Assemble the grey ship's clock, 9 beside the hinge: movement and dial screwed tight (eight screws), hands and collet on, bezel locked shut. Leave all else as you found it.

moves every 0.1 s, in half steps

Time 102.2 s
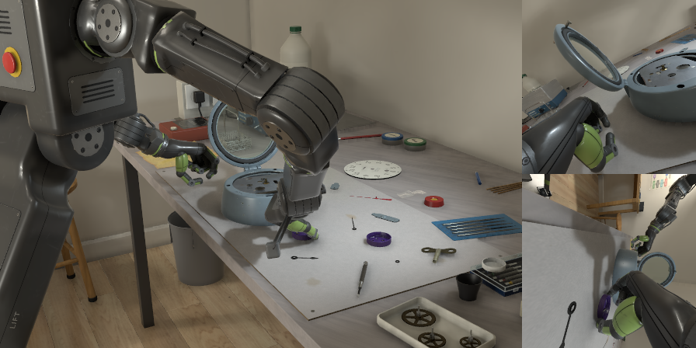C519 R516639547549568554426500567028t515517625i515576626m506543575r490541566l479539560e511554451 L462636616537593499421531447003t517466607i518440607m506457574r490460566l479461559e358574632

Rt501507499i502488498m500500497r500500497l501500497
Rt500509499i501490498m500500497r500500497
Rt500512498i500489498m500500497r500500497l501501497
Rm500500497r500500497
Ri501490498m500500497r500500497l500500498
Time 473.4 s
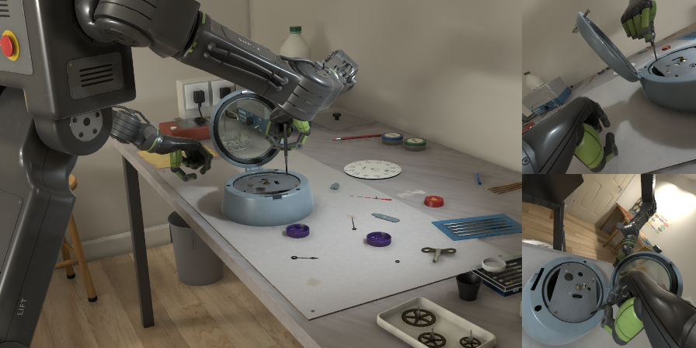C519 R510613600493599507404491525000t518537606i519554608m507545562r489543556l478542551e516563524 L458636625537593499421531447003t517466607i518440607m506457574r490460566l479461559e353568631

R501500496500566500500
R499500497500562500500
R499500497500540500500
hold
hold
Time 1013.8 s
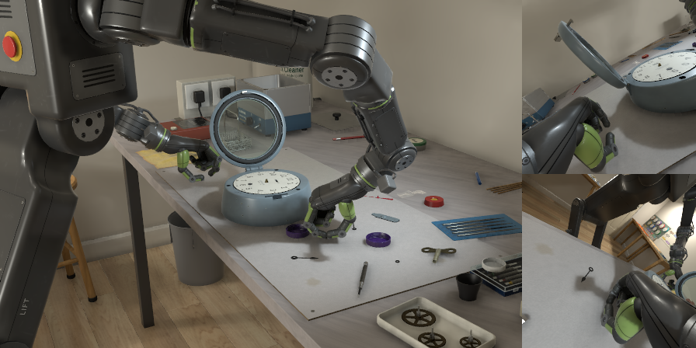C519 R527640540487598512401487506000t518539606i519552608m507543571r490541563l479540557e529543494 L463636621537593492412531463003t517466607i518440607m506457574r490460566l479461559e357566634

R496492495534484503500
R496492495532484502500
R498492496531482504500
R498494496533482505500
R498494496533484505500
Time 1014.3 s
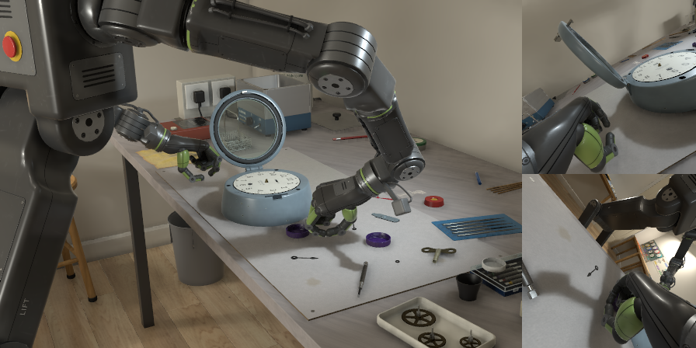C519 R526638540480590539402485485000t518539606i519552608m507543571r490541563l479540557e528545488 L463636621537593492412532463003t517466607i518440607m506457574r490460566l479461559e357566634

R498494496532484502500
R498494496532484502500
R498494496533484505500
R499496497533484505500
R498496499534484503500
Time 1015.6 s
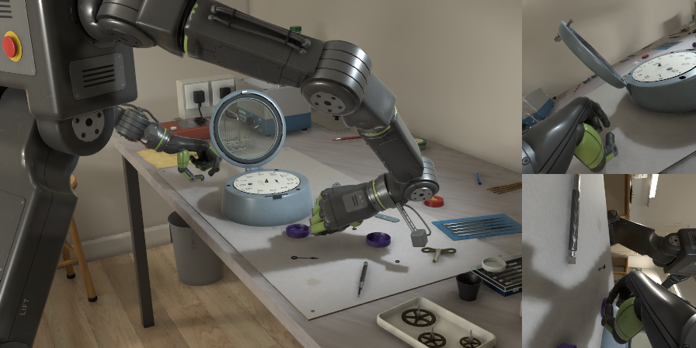C519 R526636540465566566409491460000t518539606i519552608m507543571r490541563l479540557e526551487 L463636621537593492412532463003t517466607i518440607m506457574r490460566l479461559e357566634

R483472525503500499500
R467446550
R463436559502500501500
R463440559502500501500e509470504
R468450565503500502500
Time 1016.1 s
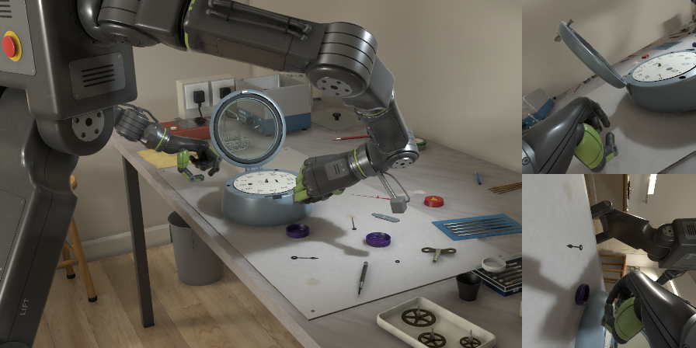C519 R518623554464564568409492460000t518539606i519552608m507543571r490541563l479540557e528544486 L463636621537593492413532463003t517466607i518440607m506457574r490460566l479461559e357566634

R472464570
R478482577
R486492579
R487498580
R486498579
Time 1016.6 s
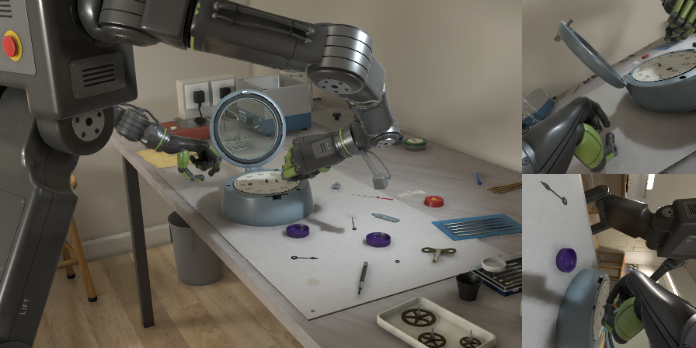C519 R514620575464564568409491459000t518539606i519552608m507543571r490541563l479540557e529546498 L463636621537593492412531463003t517466607i518440607m506457574r490460566l479461559e357566634

R486498579
R486498579501500498500
R486498579
R487500578
R490504558
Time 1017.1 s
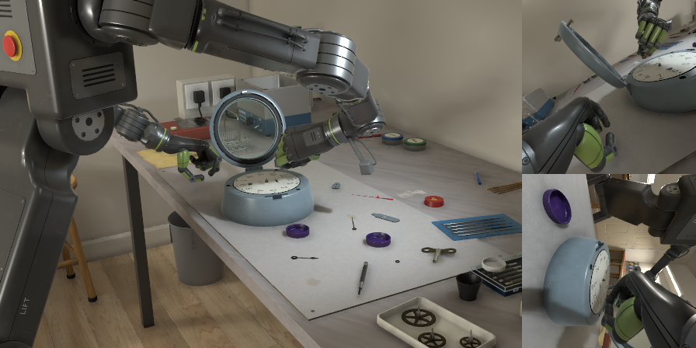C519 R511620597464563568409492459000t518539606i519552608m507543571r490541563l479540557e525551517 L463636621537593492413532463003t517466607i518440607m506457574r490460566l479461559e357566633

R492510538
R496514517
R498512503
R499508497
hold
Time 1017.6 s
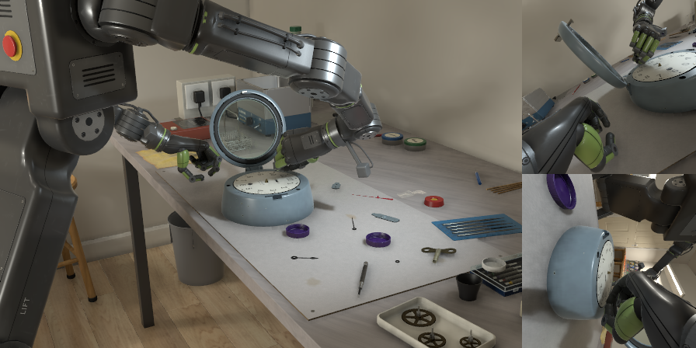C519 R510624600464563568409492459000t518539606i519552608m507543571r490541563l479540557e522554523 L463636621537593492413532463003t517466607i518440607m506457574r490460566l479461559e357566633

hold
hold
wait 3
R499498497503496502500
R499500497508494503500
R498502499508492503500
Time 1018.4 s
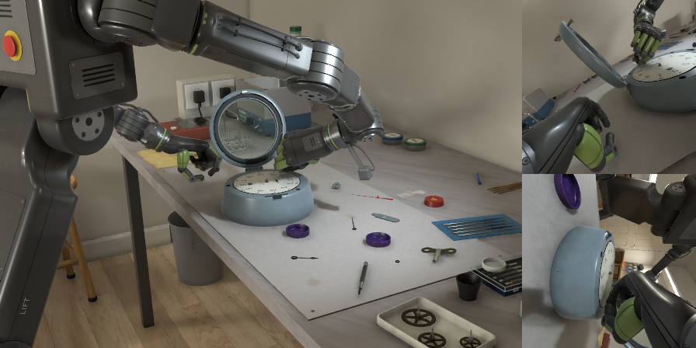C519 R510624600461561569410492456000t518539606i519552608m507543571r490541563l479540557e521555524 L463636621537593492413532463003t517466607i518440607m506457574r490460566l479461559e357566633

R501502498507492504500
R501504498507492504500
R499502497508492503500
hold
R498498499502498501500
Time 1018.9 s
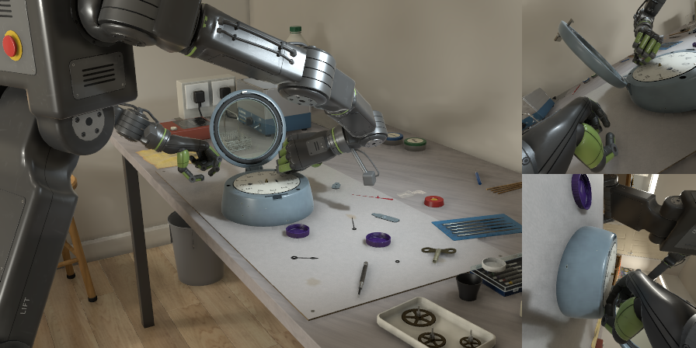C519 R511625600455556570413492451000t518539606i519552608m507543571r490541563l479540557e518558529 L463636621537593492413532463003t517466607i518440607m506457574r490460566l479461559e357566633

hold
hold
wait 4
R497498498501500498500
R497498498503500495500
R498498496503500495500
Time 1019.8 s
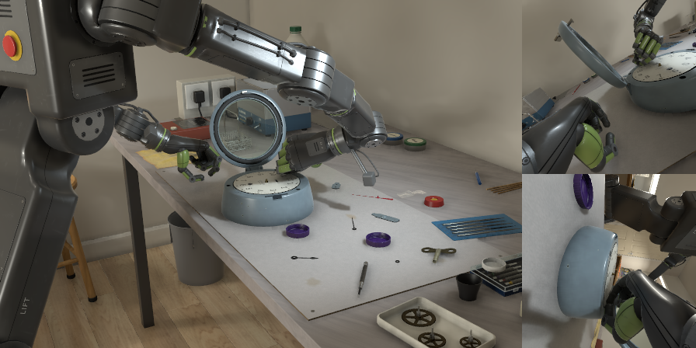C519 R511625600455555570413494450000t518539606i519552608m507543571r490541563l479540557e518558529 L463636621537593492413532463003t517466607i518440607m506457574r490460566l479461559e357566633

R498498496503500495500
hold
hold
hold
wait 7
R498498499
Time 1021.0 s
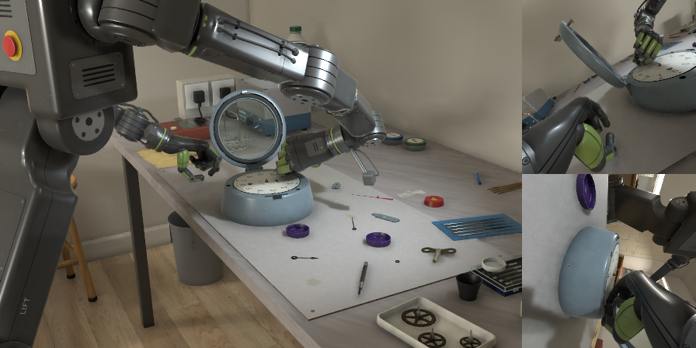C519 R511625600457555571413496450000t518539606i519552608m507543571r490541563l479540557e519557527 L463636621537593492413532463003t517466607i518440607m506457574r490460566l479461559e357566633

hold
hold
R497498498
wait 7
R498498499
hold
hold
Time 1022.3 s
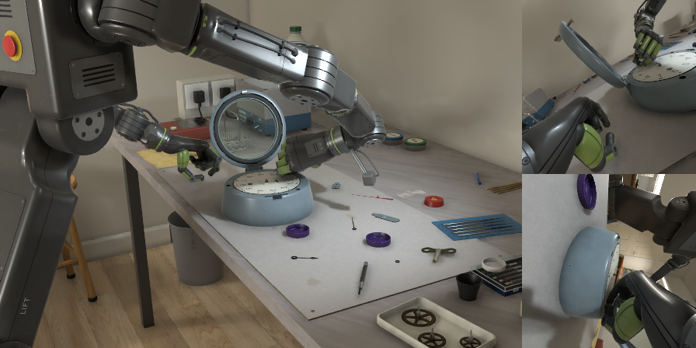C519 R511625600457555571413496450000t518539606i519552608m507543571r490541563l479540557e519558528 L463636621537593492413532463003t517466607i518440607m506457574r490460566l479461559e357566633

hold
hold
hold
hold
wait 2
R498498499
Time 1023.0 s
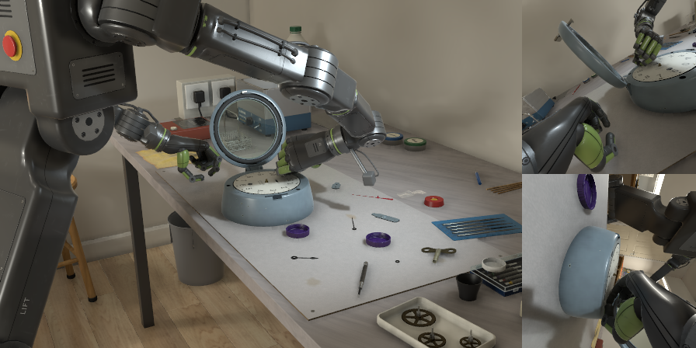C519 R511625600457555571413496450000t518539606i519552608m507543571r490541563l479540557e519558528 L463636621537593492413532463003t517466607i518440607m506457574r490460566l479461559e357566633

hold
hold
hold
hold
hold
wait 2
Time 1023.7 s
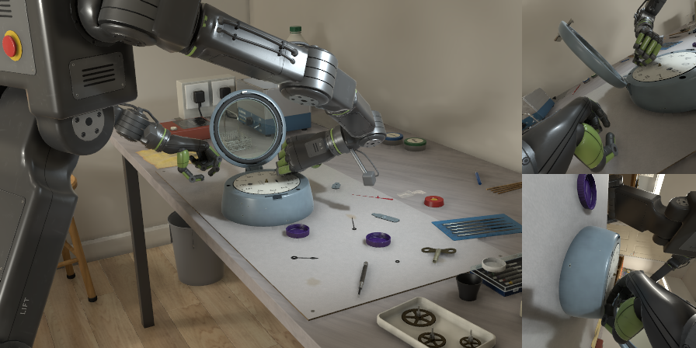C519 R511625600457555571413496450000t518539606i519552608m507543571r490541563l479540557e519558528 L463636621537593492413532463003t517466607i518440607m506457574r490460566l479461559e357566633

hold
hold
hold
hold
hold
R498498496
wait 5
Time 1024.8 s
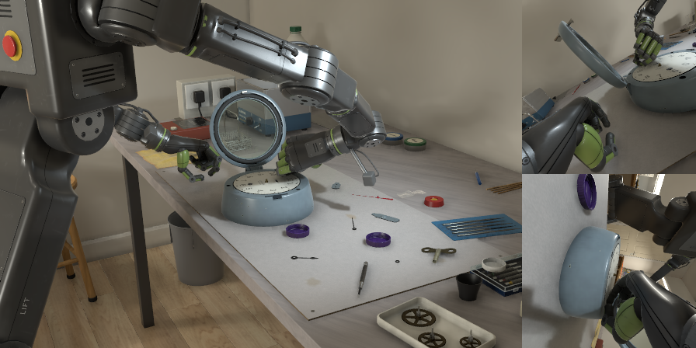C519 R511625600457555571413496450000t518539606i519552608m507543571r490541563l479540557e519558528 L463636621537593492413532463003t517466607i518440607m506457574r490460566l479461559e357566633

hold
R498498499496500502500
R498498499494500506500
R499498502493500507500
R499498502494500506500
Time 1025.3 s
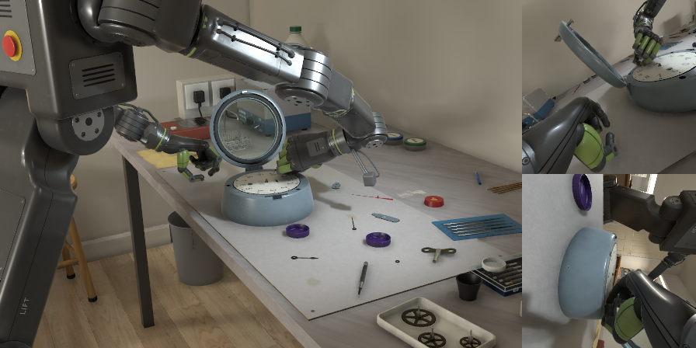C519 R511626600454557568414490450000t518539606i519552608m507543571r490541563l479540557e517559531 L463636621537593492413532463003t517466607i518440607m506457574r490460566l479461559e357566633

hold
R497498498499500502500
Rt500501500
hold
hold
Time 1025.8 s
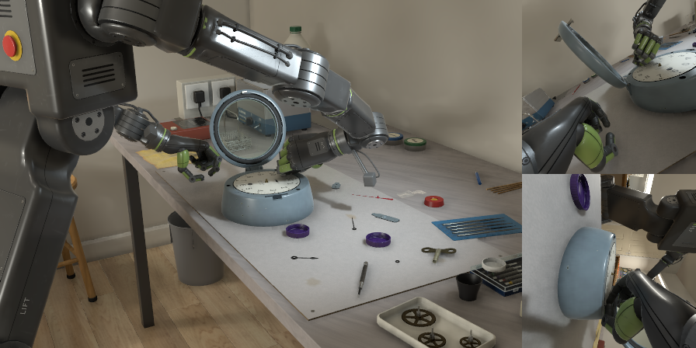C519 R511626600454557568414489451000t517539606i519552607m507543571r490541563l479540557e515559533 L463636621537593492413532463003t517466607i518440607m506457574r490460566l479461559e357566633

hold
hold
hold
R498484496
R499474490498502499500
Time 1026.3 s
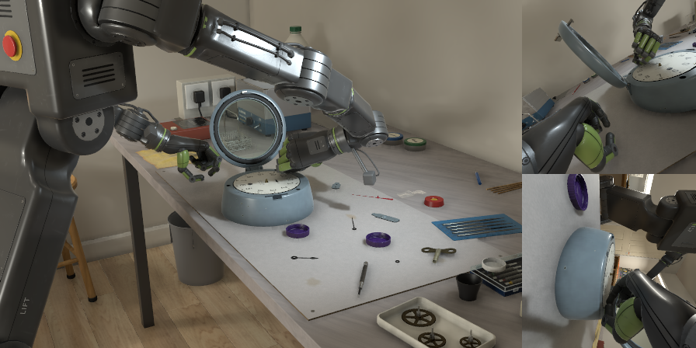C519 R511624600454557568414489451000t517539606i519552608m507543571r490541563l479540557e516559532 L463636621537593492413532463003t517466607i518440607m506457574r490460566l479461559e357566633

R508476460492506494500
R514484425485508490500e553452410
R516490407482510488500
R516494405480510487500
R514496406479510488500
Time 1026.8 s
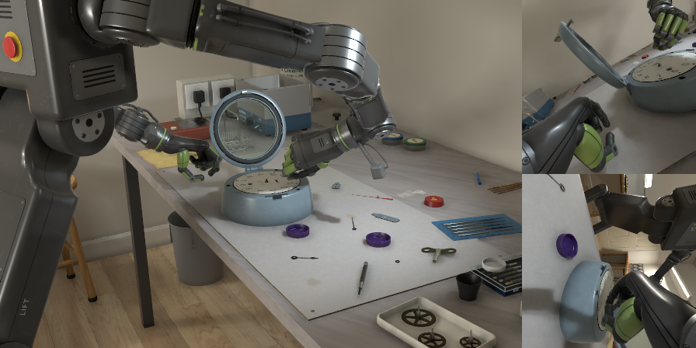C519 R515622579466571561409491460000t517539606i519552608m507543571r490541563l479540557e528547509 L463636621537593492412532463003t517466607i518440607m506457574r490460566l479461559e357566634

R514496406479510488500
R515498409479510488500
R515500416477510487500
R515508438472510488500
R514512461468510491500
